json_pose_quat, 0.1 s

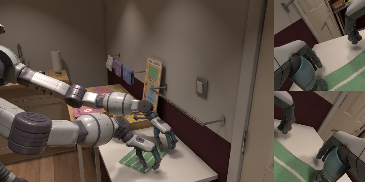R 877 -254 840, 20 -6 -98, 84 -50 21, 36, tips 21 30 153, 30 86 155, 6 87 154. L 988 -119 843, 11 -19 -97, -66 72 -22, 36, tips 21 -30 154, 30 -86 154, 6 -87 154. Base. Camera 693 -1215 1543, 12 94 -31, 99 -13 -1
{"right": {"position": [0.877, -0.254, 0.840], "rotation": [0.077, 0.864, 0.493, 0.074], "gripper": 0.036, "thumb": [0.021, 0.030, 0.153], "index": [0.030, 0.086, 0.155], "middle": [0.006, 0.087, 0.154]}, "left": {"position": [0.988, -0.119, 0.843], "rotation": [0.017, -0.356, 0.928, -0.111], "gripper": 0.036, "thumb": [0.021, -0.030, 0.154], "index": [0.030, -0.086, 0.154], "middle": [0.006, -0.087, 0.154]}, "base": [0.000, 0.000, 0.000]}

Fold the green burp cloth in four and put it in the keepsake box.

{"right": {"position": [0.881, -0.258, 0.848], "rotation": [0.094, 0.862, 0.492, 0.081], "gripper": 0.037, "thumb": [0.021, 0.029, 0.154], "index": [0.030, 0.086, 0.154]}, "left": {"position": [0.993, -0.122, 0.850], "rotation": [0.025, -0.355, 0.926, -0.127]}}
